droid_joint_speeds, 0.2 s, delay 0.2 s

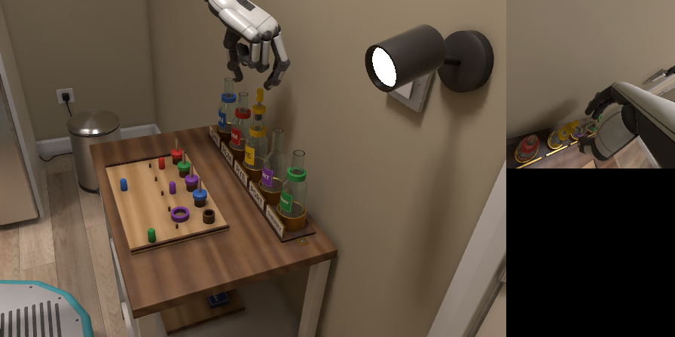R joints 0 23 80 -48 59 44, 768 -81 294, 5 0 -100, 72 -69 3, 54, tips 22 29 176, 34 104 178, 9 105 178, -14 57 94, -30 55 84. Torso joints 465. Base. Camera 364 -945 690, 36 75 -56, 91 -40 5

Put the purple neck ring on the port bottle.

[0.02, -0.13, 0.58, -0.33, -0.06, 0.76, 0.60, 0.000, 0.000, 0.000, 0.000, 0.000, 0.000, 0.000, 0.000, 0.000, 0.000, 0.000, 0.000, 0.000, 0.000, 0.000, 0.000, 0.000, 0.000, 0.00]
